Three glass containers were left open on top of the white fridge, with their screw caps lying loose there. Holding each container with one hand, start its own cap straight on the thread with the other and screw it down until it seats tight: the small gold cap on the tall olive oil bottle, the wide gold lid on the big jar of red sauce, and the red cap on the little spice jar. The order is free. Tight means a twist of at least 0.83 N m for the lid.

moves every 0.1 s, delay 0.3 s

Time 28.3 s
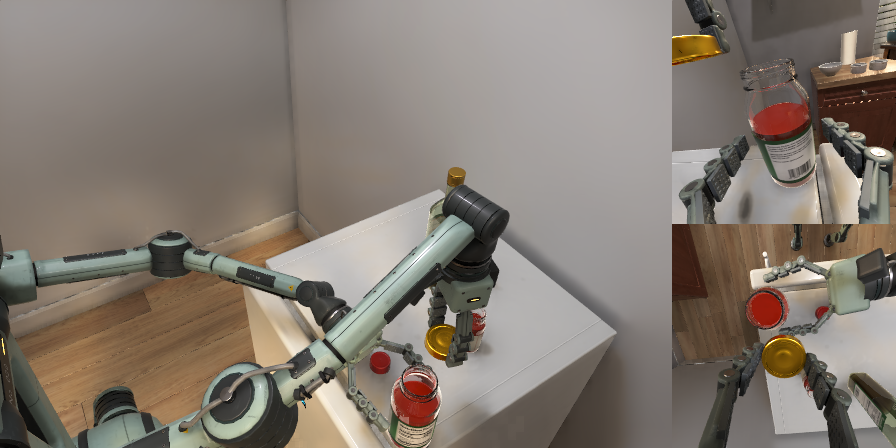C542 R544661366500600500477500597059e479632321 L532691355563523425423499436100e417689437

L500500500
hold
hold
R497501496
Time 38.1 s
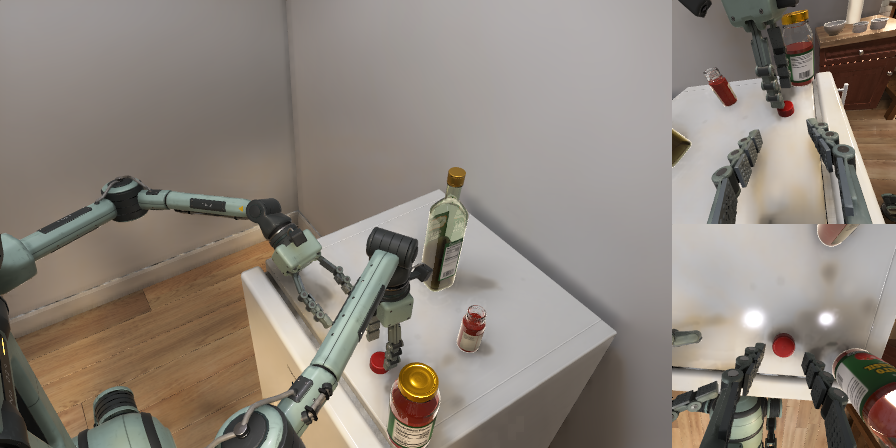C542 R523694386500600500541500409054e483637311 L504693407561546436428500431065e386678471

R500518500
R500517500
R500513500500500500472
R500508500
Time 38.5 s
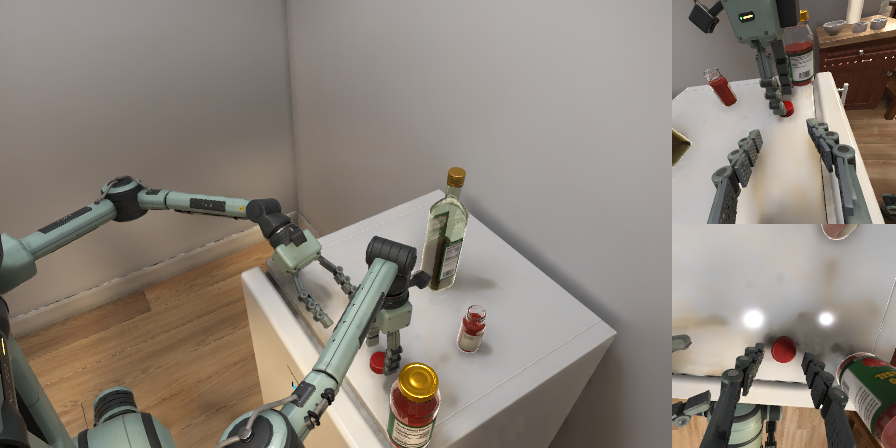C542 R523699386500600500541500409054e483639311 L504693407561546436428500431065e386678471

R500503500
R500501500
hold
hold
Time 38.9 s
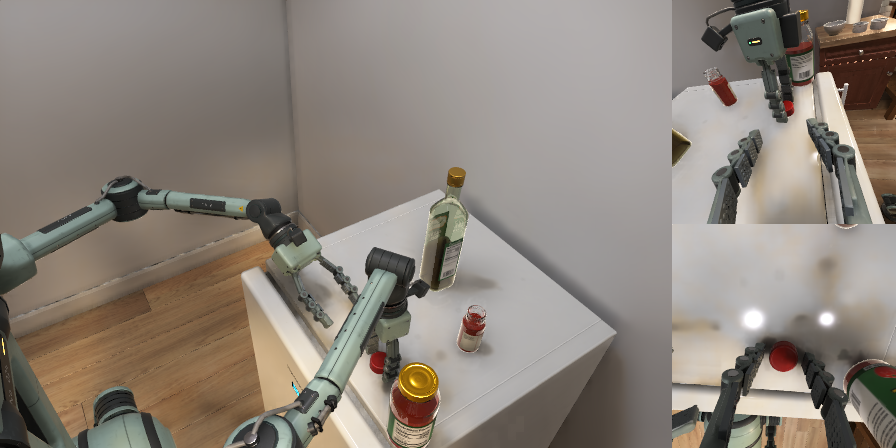C542 R523704385500600500541500409054e484641310 L504693407561546436428500431065e386678471

hold
hold
hold
R500495500
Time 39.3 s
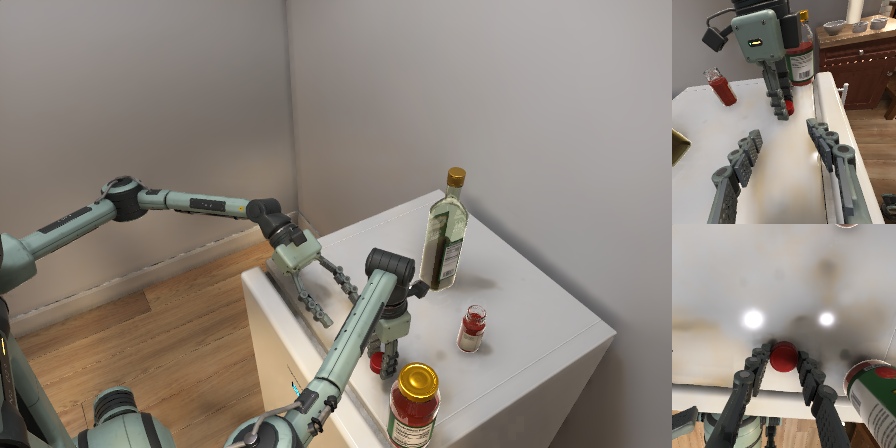C542 R523704386500600500541500409038e484641310 L504693407561546436428500431065e386678471

R500488500500498500500
R501479499500493500500
R502473497500487500500 L501500500
R502471495500478500500 L506500500502498498500
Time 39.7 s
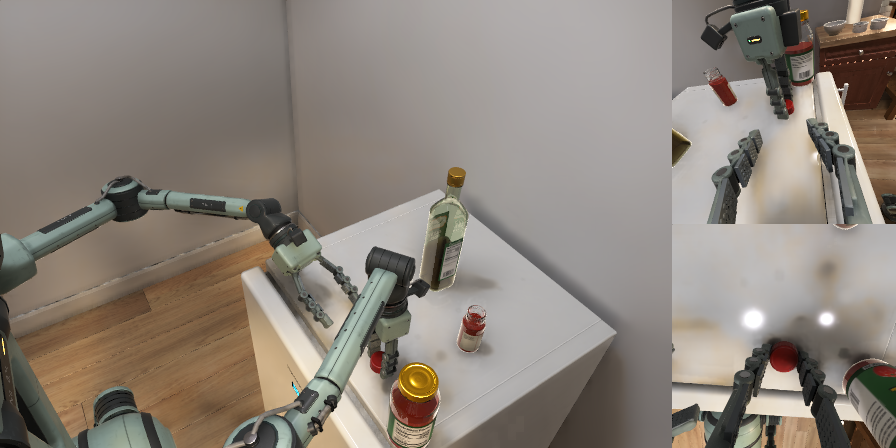C542 R523703385500600500541500409037e484641310 L504693407561546436428500431065e386678471

R503471494500470500500 L513500499505496495500
R504473493500465500500 L525500497507494491500
R504476493500463500500 L537501496508491488500
R505478494500463500500 L547502496506488488500
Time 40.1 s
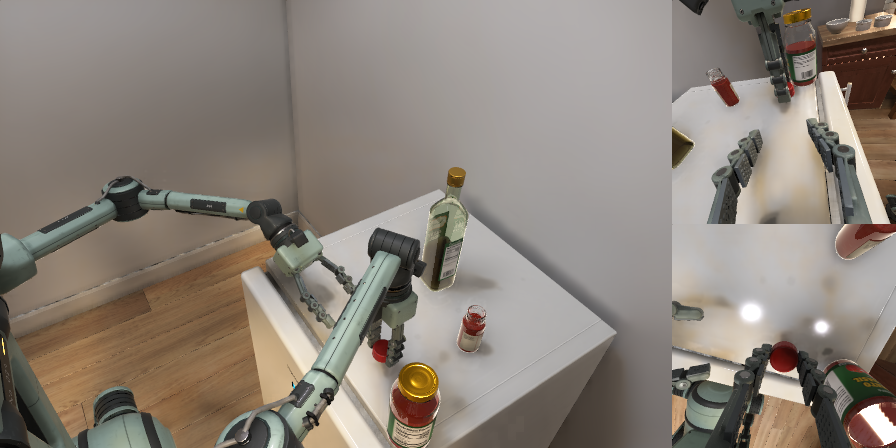C542 R524691384500600500564500423037e483638310 L506693407564546438429503429065e386678471

R504479495500463500500 L551501495502486490500
R503482495499463500500 L553502494496485493500
R502484495500463500500e498493502 L553502494491485496500
R502488496500465500500 L550503495488485499500
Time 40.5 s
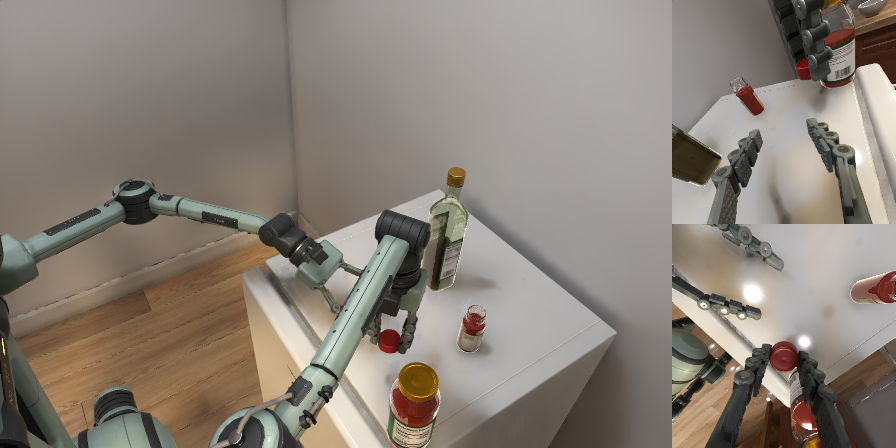C542 R526680381500600500595500468037e482635309 L523694405579540453442520421065e394676466

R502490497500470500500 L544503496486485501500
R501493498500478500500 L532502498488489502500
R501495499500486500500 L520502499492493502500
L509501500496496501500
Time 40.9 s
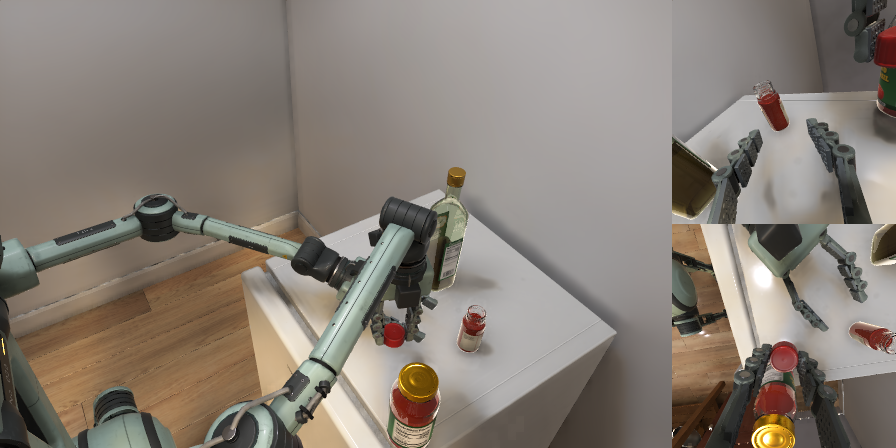C542 R527674379500600500598500522037e481633310 L545695402589531466461510409065e409676453

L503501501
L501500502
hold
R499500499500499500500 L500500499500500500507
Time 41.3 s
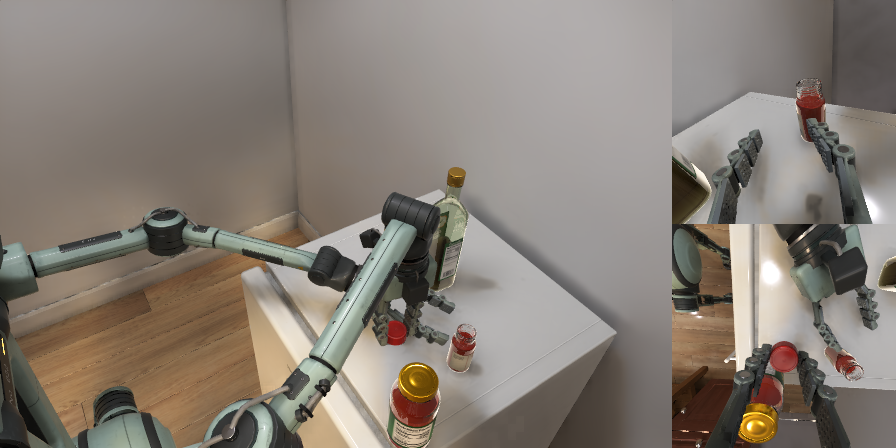C542 R527672379500600500592500539037e481633310 L553696401591530470469500405065e416678444

R496499496500494500500 L496501496500502500500
R491497492500488500500 L492503492500506500500
R485494486500479500500 L487504487500510500500
R481492482500473500500 L485505482500513500500
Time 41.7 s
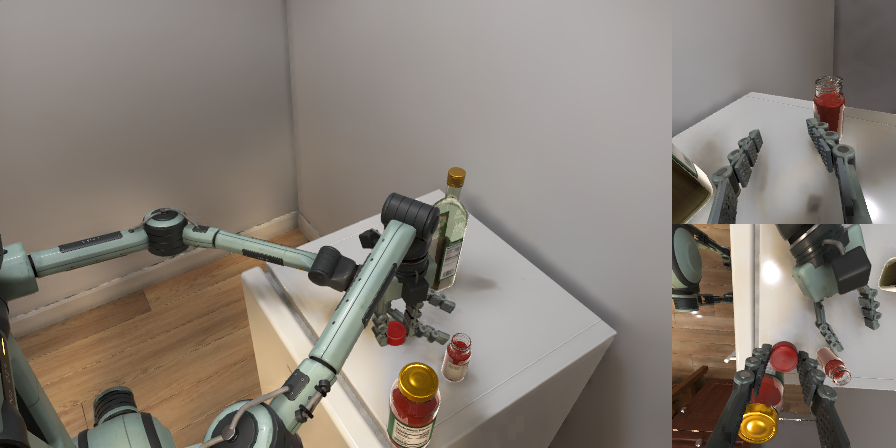C542 R527672378500600500592500540037e481633310 L553696401591530470469500405065e416678444

R483493484500477501500 L493504481500511500500
R488496490499485501500 L503503483500507500500
R495498496499492501500 L511503484
R499499499 L516502487500501500500
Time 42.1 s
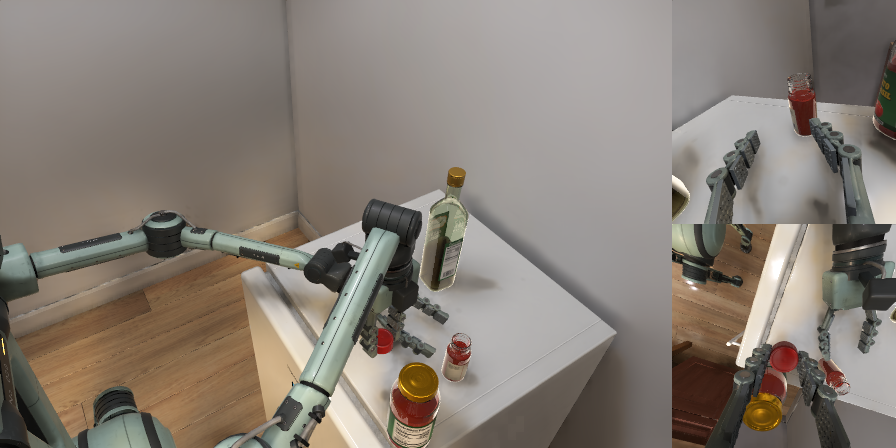C542 R520669372501600501574499567037e481632301 L547698395585530457455500411072e414681446

L518501488
L517502488500500500460
L513501491500500500460
L508501494500499500460
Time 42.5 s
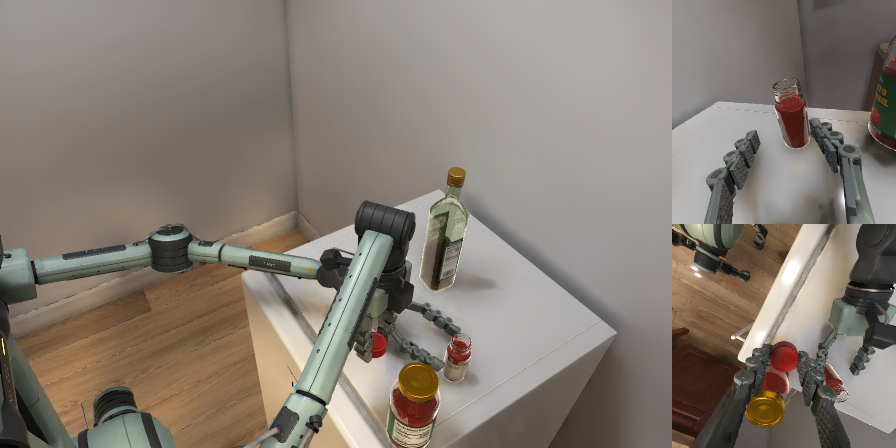C542 R518669370500600500567500575037e481632298 L553698388583530453450500413072e418684438

hold
hold
L500500500500500500462
L501500500
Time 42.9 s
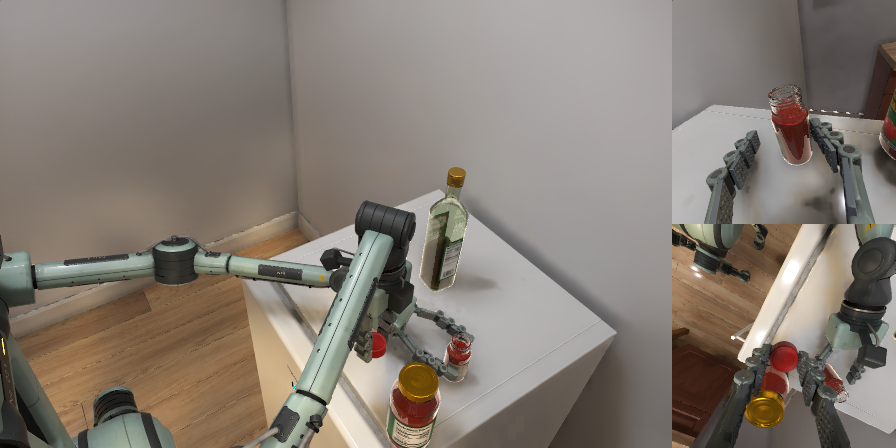C542 R518669370500600500567500575037e481632298 L557699385583530453451499413071e423684429

hold
hold
hold
hold
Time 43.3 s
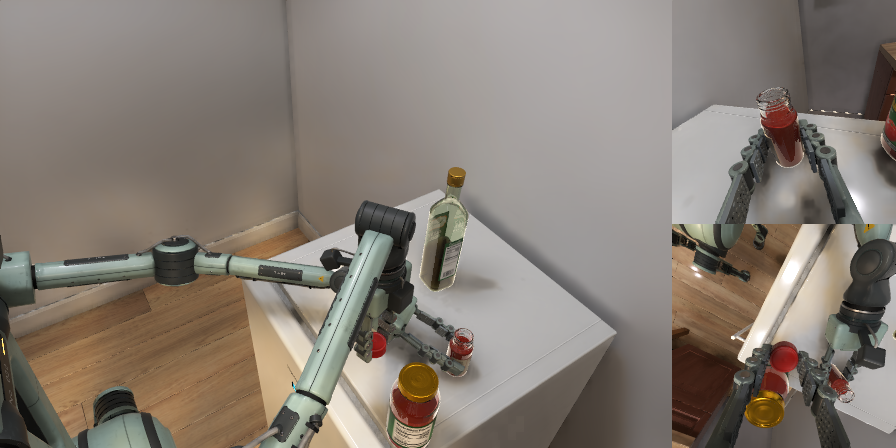C542 R518669370500600500567500575037e481632298 L557699385583530453451500413041e423684428

R500500500500496500500 L500499500
R500500500500490500500 L499497500500501500500
R500501501500482500500 L495494500500502500500
R501501503500475500500 L489493501500504500500
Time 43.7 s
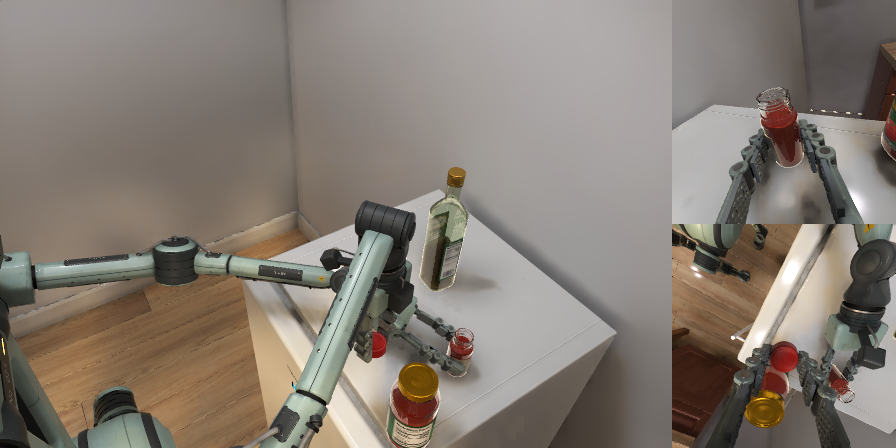C542 R518669370500600500566500575037e481632298 L558699385583530453451500413040e423684428

R501501504500472500500e500500503 L480494502500508500500
R501501504500470500500 L472495503500512500500
R502502505500469500500 L465497504500515500500
R503504509500469500500 L461499504500517500500
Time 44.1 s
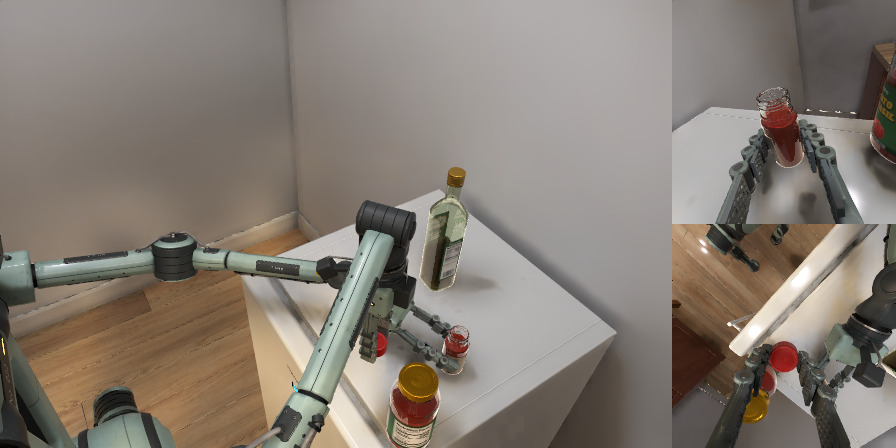C542 R518669371500600500540500592037e481633299 L554697385581530449447500415040e422684431

R505505515500471500500 L463500504499516500500
R507506518500474499500 L468499502499514500500
R507506515501480499500 L478499501499510500500
R504504510501487499500 L487500501500506500500
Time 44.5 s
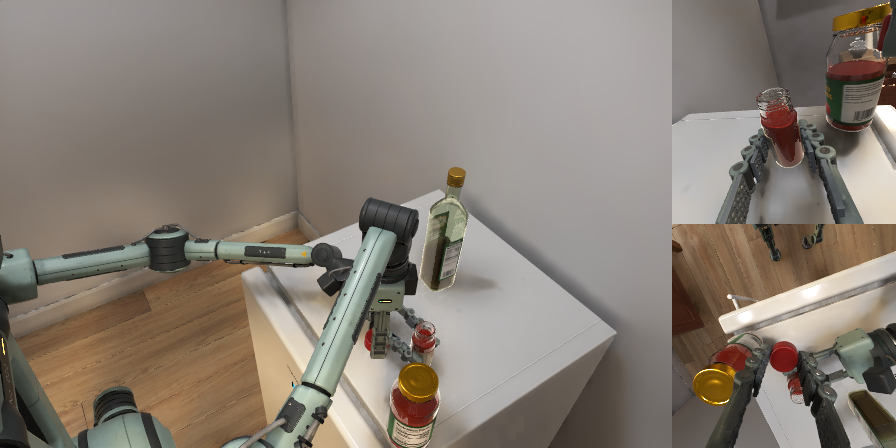C542 R519670375500600500495500600037e482634302 L539696387568531433430500429040e415688441

R502501505500494500500 L493500500500503500500
hold
R500500500500500500500
hold
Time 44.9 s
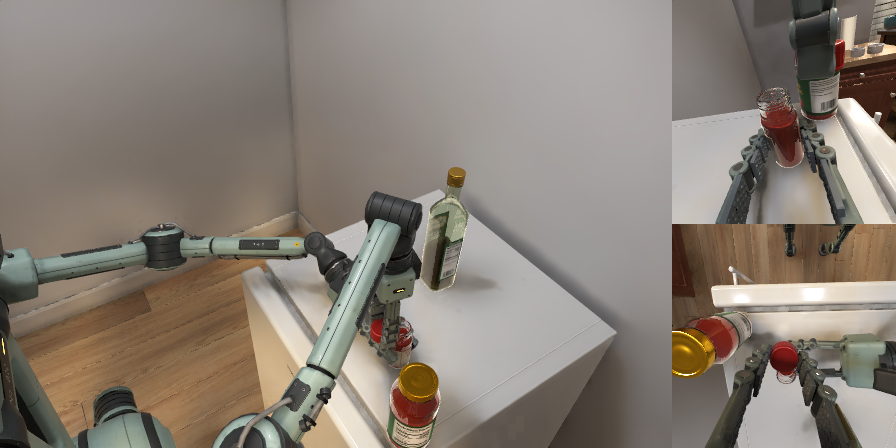C542 R522672380500600500469500595037e482636308 L530696387559530425421500438040e411691445

R500500500
R503501502
R507502505
R512503510
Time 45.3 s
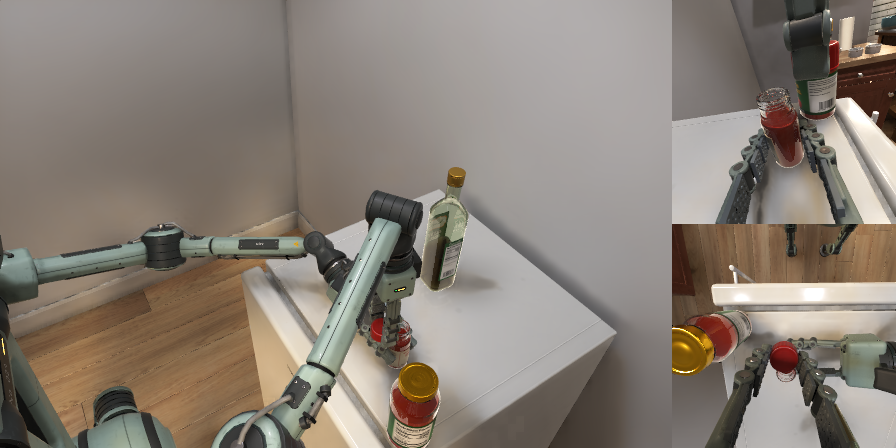C542 R522672380500600500468500595037e482636309 L530696387559530425421499438040e411691445

R516504513
R516505512
R513505509
R507504505
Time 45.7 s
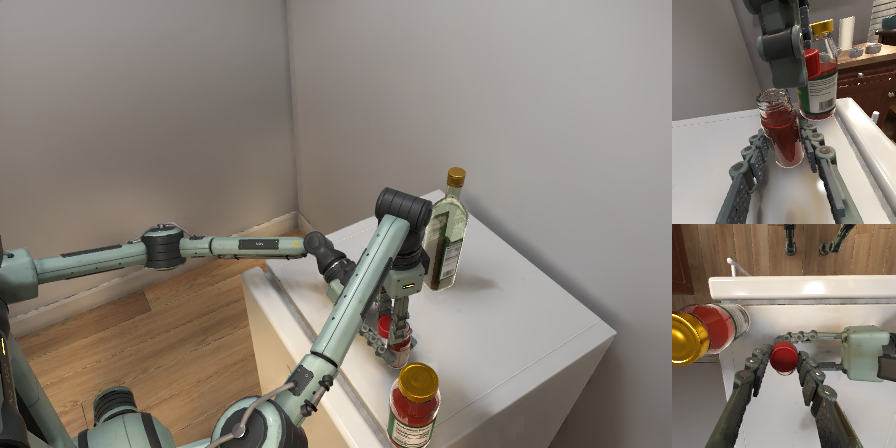C542 R526673384499600500468500595037e482636313 L530696387559530425421499438040e411691445

R503503502
hold
hold
hold
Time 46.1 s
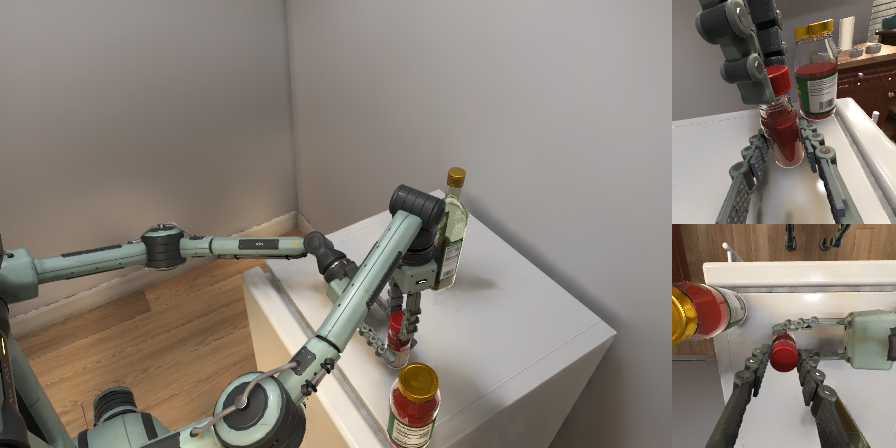C542 R530675387500600500469500595037e481637321 L530696387559530425421499438040e411691445

hold
R500500500
R500502500
R500504500
R500505500
R500505500
R500505500
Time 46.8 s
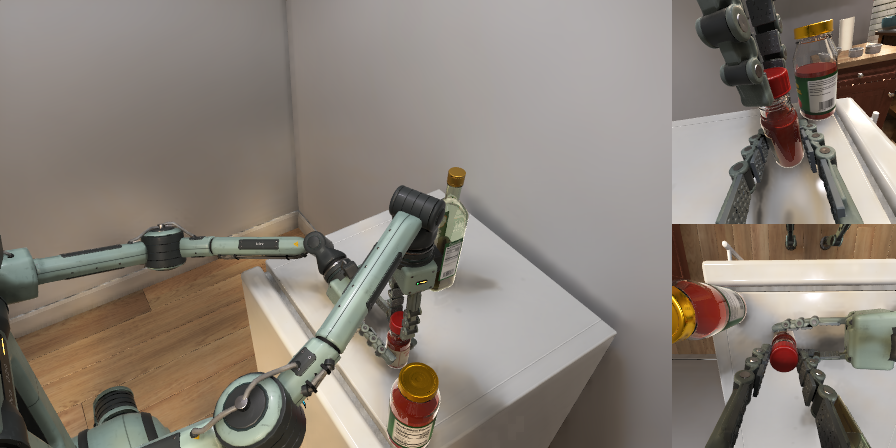C542 R531676387500600500468500595037e481638321 L530696387559530425421499438040e411691445

R500505500
R499504500
R499502499
hold
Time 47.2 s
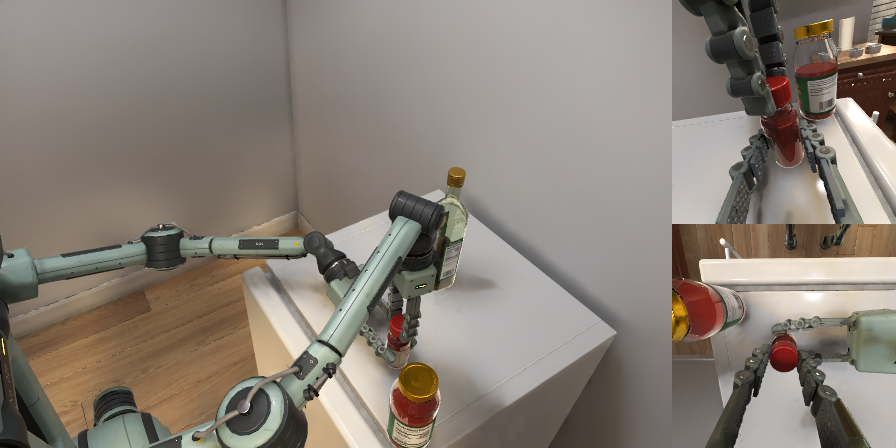C542 R531678387500600500468500595037e482639320 L530696387559530425421499438040e411691445

R500500500
hold
R500500500500507500500
R500500500500520500500
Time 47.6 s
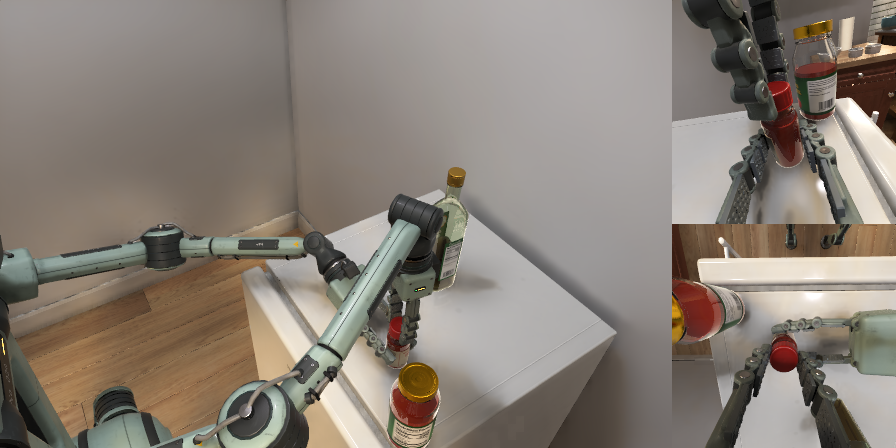C542 R530679387500600500468500595037e482639320 L530696387559530425421500438040e411691445

R500501500500532500500
R500501500500540500500
R500501500501543500500e500497498
R500500500501544500500
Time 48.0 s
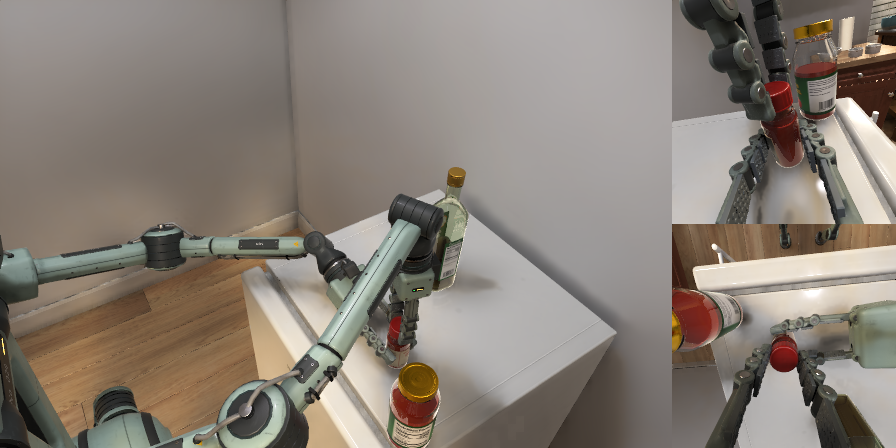C542 R531679387500600500482500598037e482639320 L530696387559530425421500438040e411691445

R500500500500545500500
R500501500500545500500
R500501500501545500500
R500501500501545500500
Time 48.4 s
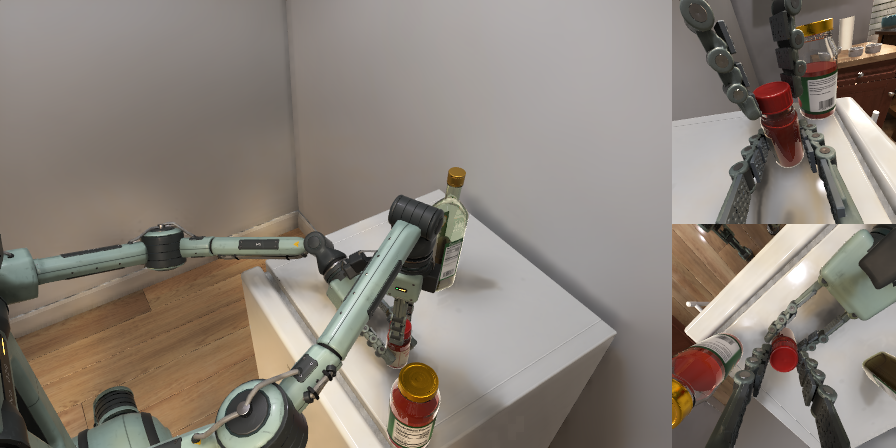C542 R531680387500600500544500590037e482638319 L530696387559530425421500438040e411691445

R500500500500545500500
R500501501500545500500e497495498
R500501500501545500500
R500501500501545500500
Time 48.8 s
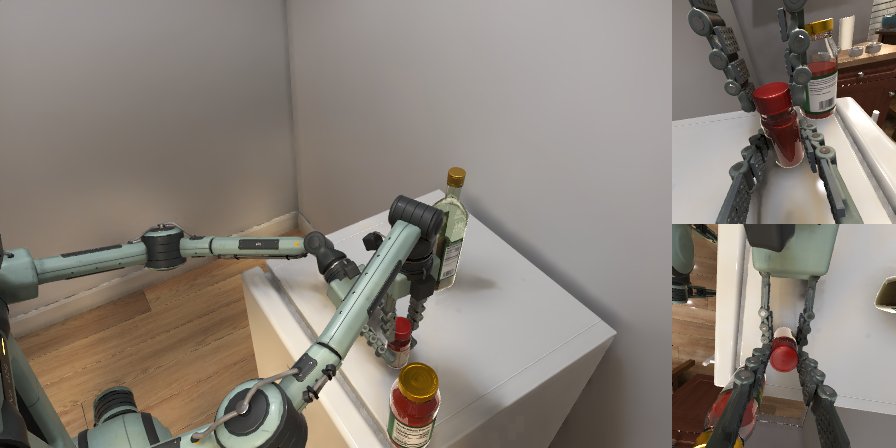C542 R531680387500600500591500542037e482638319 L530696387559530425421500438040e411691445

R500500500500545500500
R500501501500545500500
R500501501501545500500
R500501500501545500500
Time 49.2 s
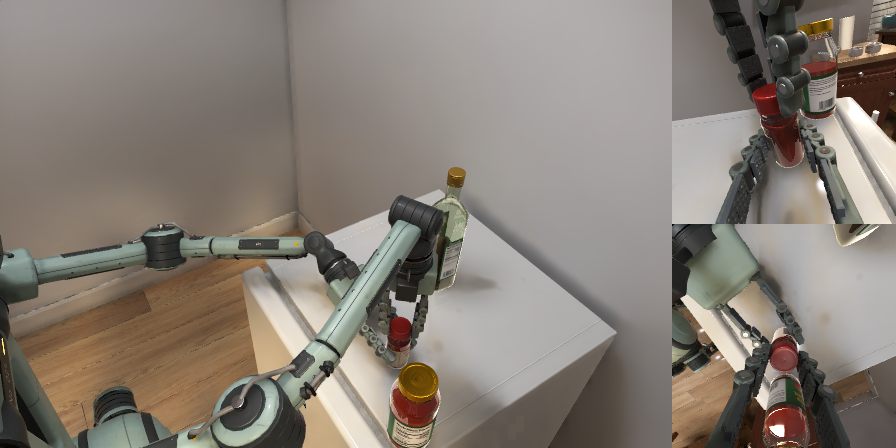C542 R530680387500600500597500475037e481636319 L530696387559530425421500438040e411691445

R500501500500545500500
R500501500500545500500
R500501500500545499500
R500501500501545499500
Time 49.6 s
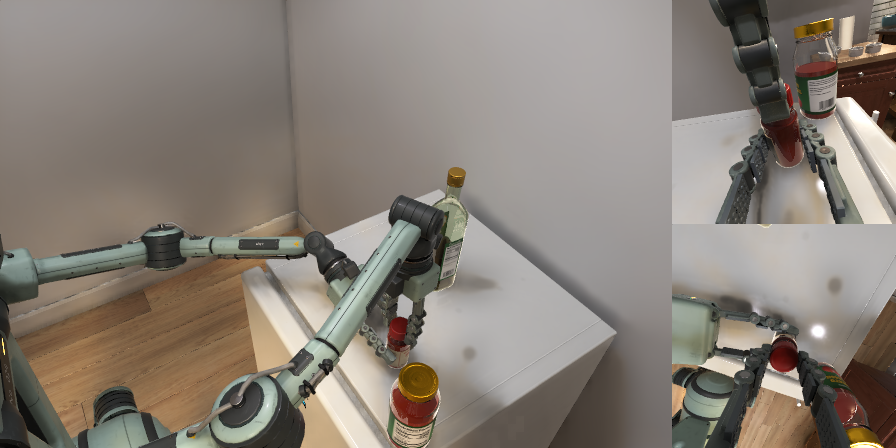C542 R530680387500600500559500419037e481635319 L530696387559530425421500438040e411691445

R501501500501545500500
R501501500500545500500
R500501501500545500500e497494500
R500501500500545499500
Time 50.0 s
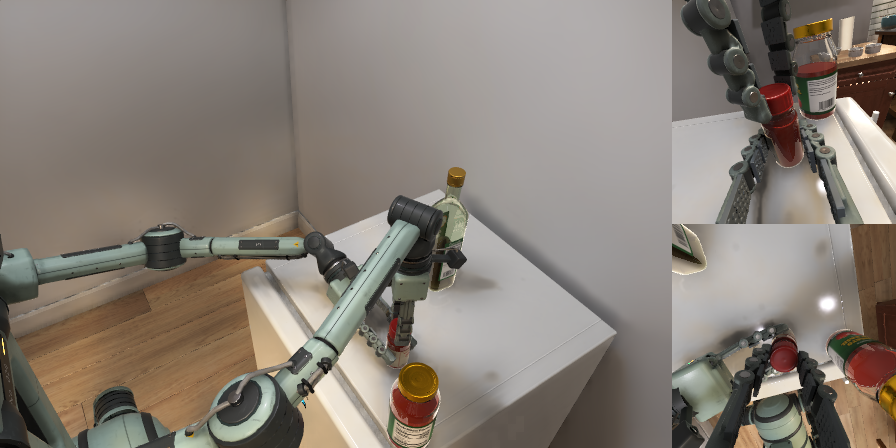C542 R530680387500600500494500400037e481634319 L530696387559530425421500438040e411691445

R500500500500545499500
R500501500500545500500
R501501500500540500500
R501500500500532500500
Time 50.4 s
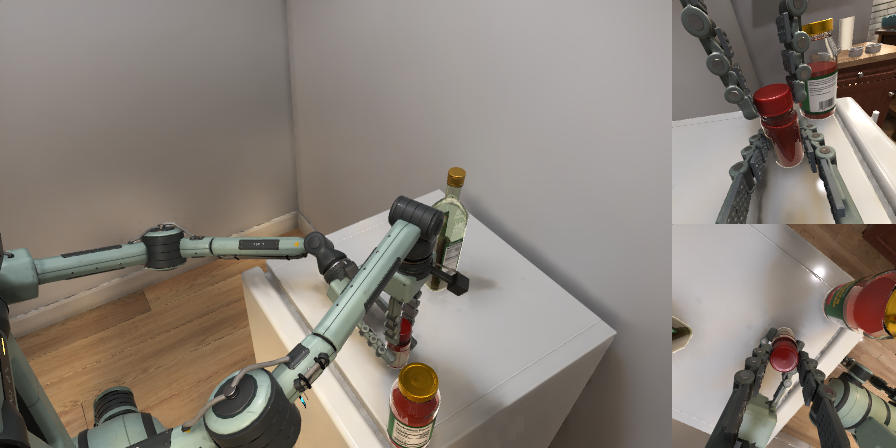C542 R530680387500600500432500426037e480633320 L530696387559530425421500438040e411691445

R501500500500525499500
R501501500501521499500
R501501500501517500500
hold
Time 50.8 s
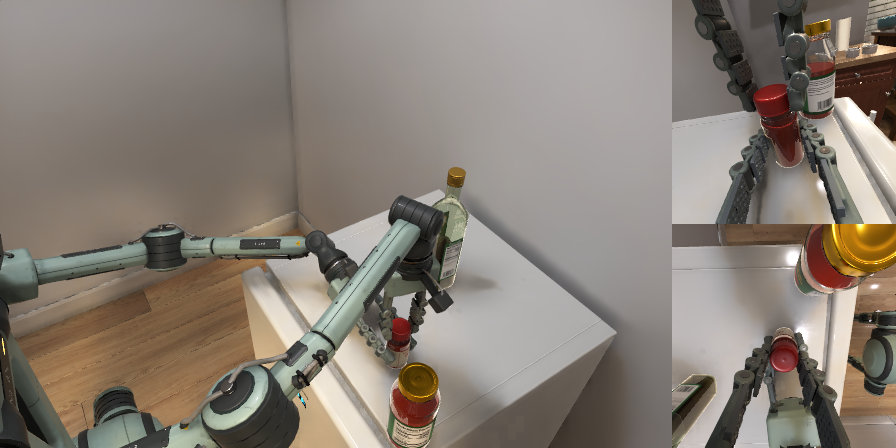C542 R530680387499600500404499474037e479632320 L530696387557530424420499440041e411691445

R501501500500505499500
hold
hold
R500500500500500500500
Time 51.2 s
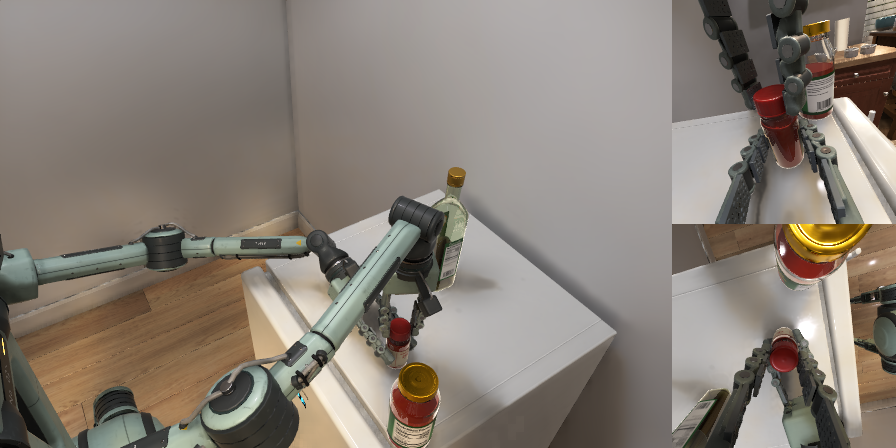C542 R530680387499600501400499493037e479631320 L530696387557530423420499441041e412691444

hold
hold
hold
hold
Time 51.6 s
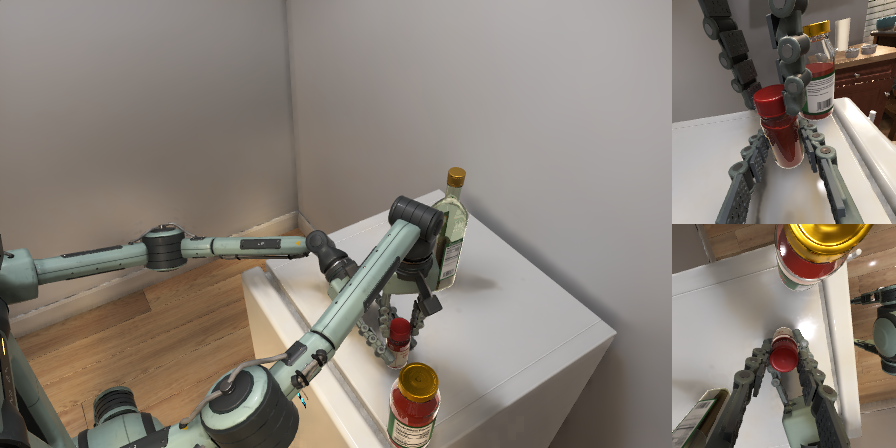C542 R530680387500600500400500491037e479631320 L530696387557530424420500440041e411691445

R500500500500502500519
hold
hold
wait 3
R500499500
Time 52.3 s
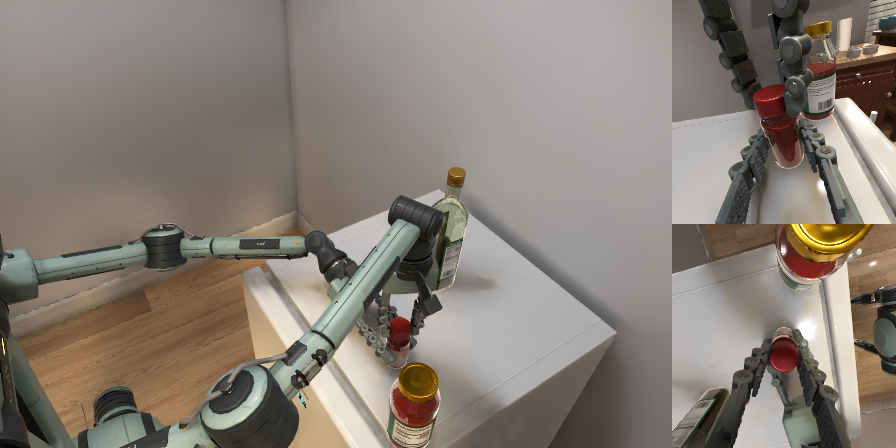C542 R530680387500600500400500492043e479631320 L530696387558530425421500439041e411691445

R500494500500502500500
R500487499500503499500
R499477498501502498500
R497468496502501497500 L501499500
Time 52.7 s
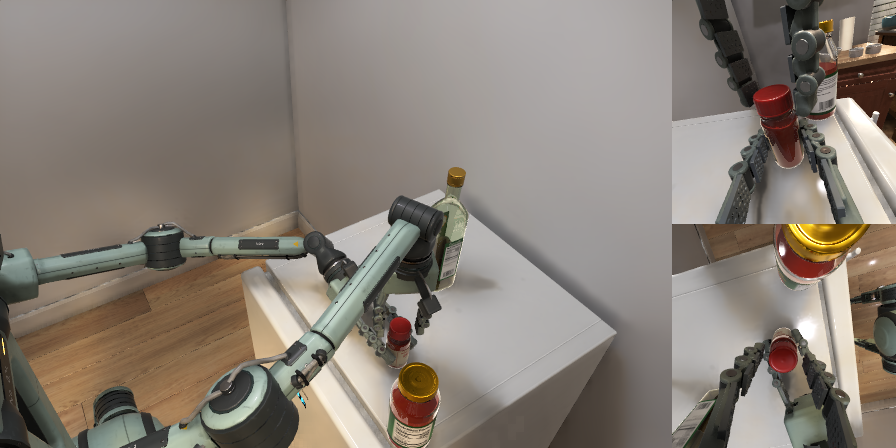C542 R530680387500600500400500493057e479631320 L530696387559530425421499438041e411691445

R492462491503500495500 L504499500500499500500
R488462485503500493500 L508499501500496500500
R485464479504500491500 L515500501500493500500
R484468474505500489500 L523500502500489500500
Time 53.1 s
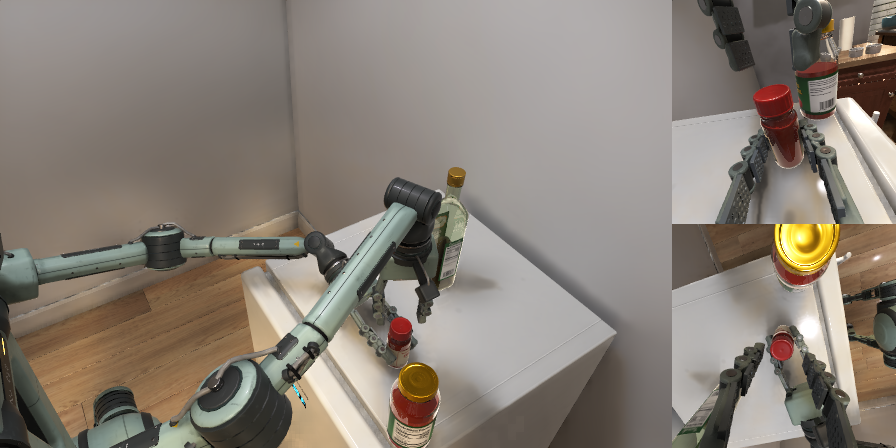C542 R529669385503600502400504496057e477627319 L530696387559530425421499438041e411691445

R483472469506500489500 L530499503500486500500
R483477467505500490500 L535499505500484499500
R484483467505500491500 L537500505501483500500
R487488470504500493500 L536500505500483500500
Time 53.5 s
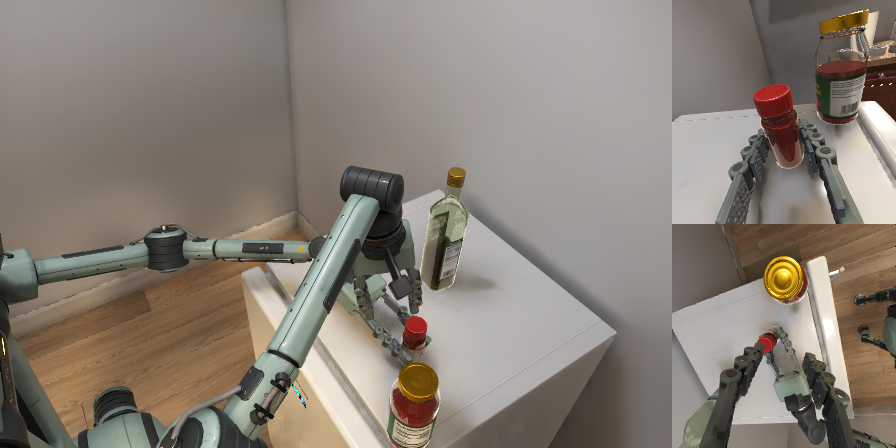C542 R523654376519598509402520497057e474618300 L539696388568530433430499429041e413690443

R491492477502500495500 L533500504500484499500
R495496487501500497500 L527501504500486499500
R498499495 L519503504500491500500
L512504502500494500500
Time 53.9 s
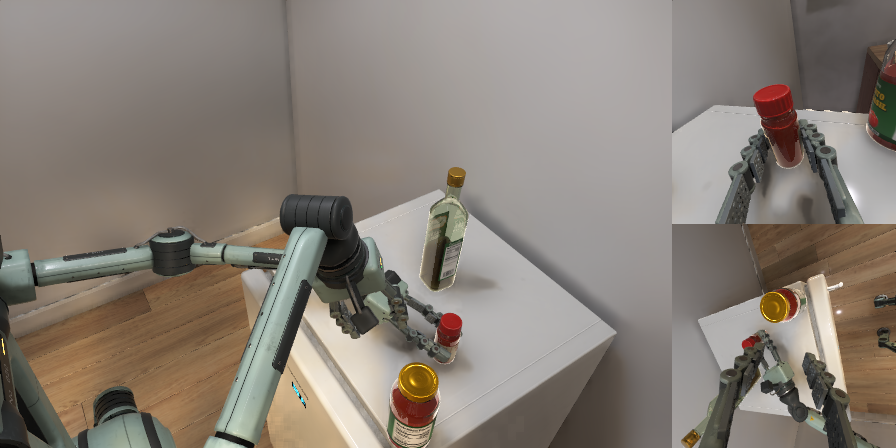C542 R516646362533593516406533499057e469618278 L554696390582530451449499414041e419684435

L506505501
L502504501
L500503501
L499502500500500500526
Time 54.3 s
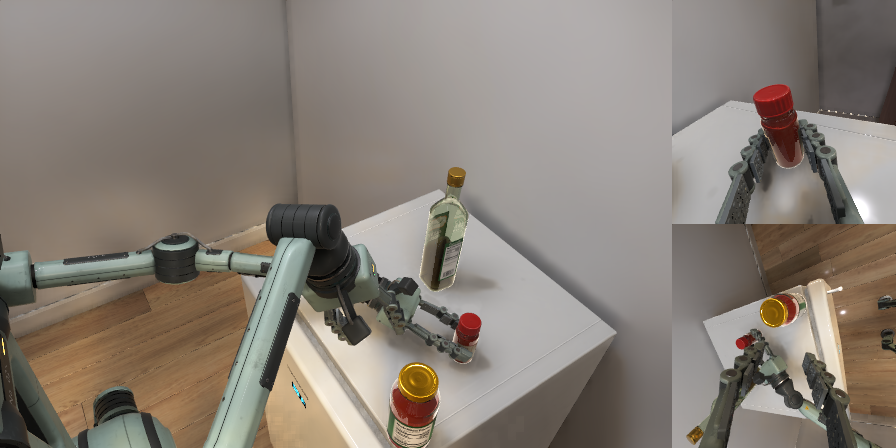C542 R515646360534592517406535499057e468619274 L562698391587530461460499409041e424681428

hold
L500501500
hold
hold
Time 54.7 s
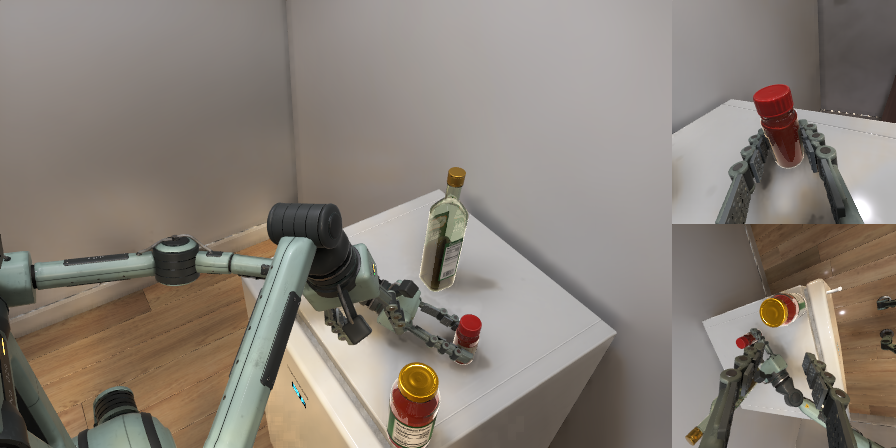C542 R515646360534593517406535499057e468619274 L562699391587530462460499408041e424682427

hold
hold
hold
L496499502
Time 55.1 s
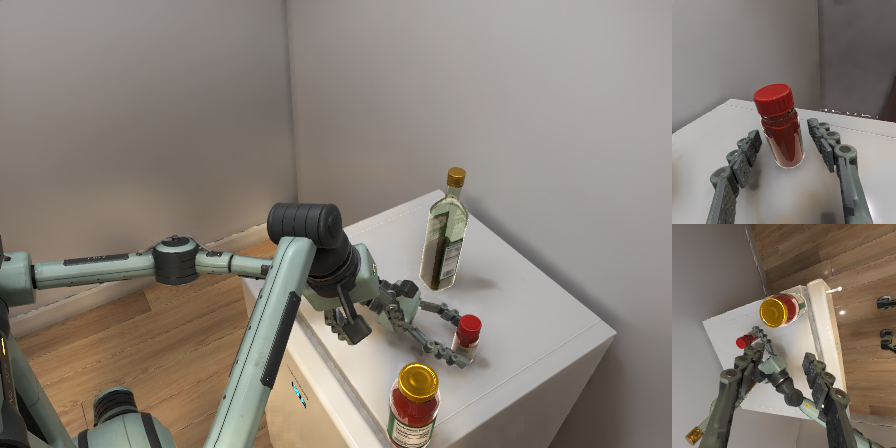C542 R515646360534593517406535499057e468619274 L562699391587530462460499408067e424682427

L490498505
L481495509
L473493511
L466490512501501502500
L461488512502501504500
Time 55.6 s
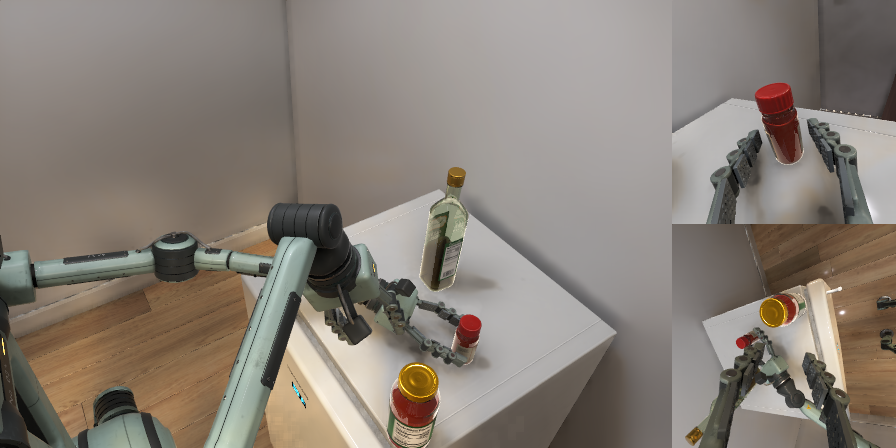C542 R515646360534593517406535499057e468619274 L560699392587530462460499408067e422682431

L457484511503500506500
L456483509503500508500
L460482507503501508500
L465484506504501508500
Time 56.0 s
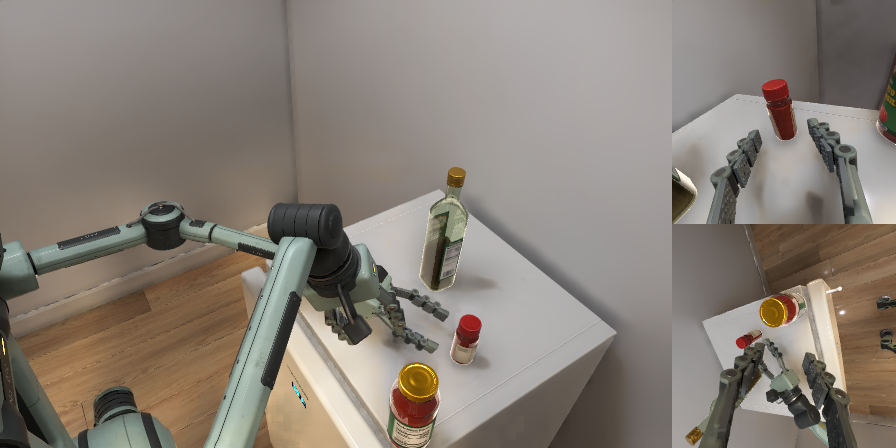C542 R515646360534593517406535499056e468619274 L546695397587532462460500408067e412675449

L475488503503501506500
L484492502501501504500
L493496501
hold
